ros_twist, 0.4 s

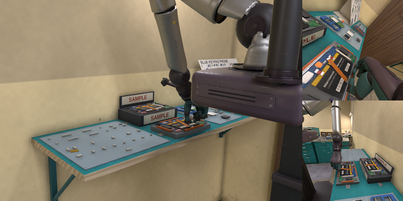R 386 -183 32, 0 1 -100, -3 -100 -1, 7, tips 18 31 106, 18 63 108, 6 43 74, -10 40 66, -21 39 59. Base. Camera -255 677 355, 70 -68 -21, -69 -72 3

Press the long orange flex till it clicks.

twist: {linear: {x: -0.001, y: 0.000, z: 0.015}, angular: {x: 0.00, y: 0.00, z: 0.00}}
gripper: {position: 0.007}
thumb: {thumb_x: 0.000, thumb_y: 0.000, thumb_z: 0.000}
index: {index_x: 0.000, index_y: 0.000, index_z: 0.000}
middle: {middle_x: 0.000, middle_y: 0.000, middle_z: 0.000}
ring: {ring_x: 0.000, ring_y: 0.000, ring_z: 0.000}
little: {little_x: 0.000, little_y: 0.000, little_z: 0.000}
cmd_vel: {linear: {x: 0.000, y: 0.000}, angular: {z: 0.000}}
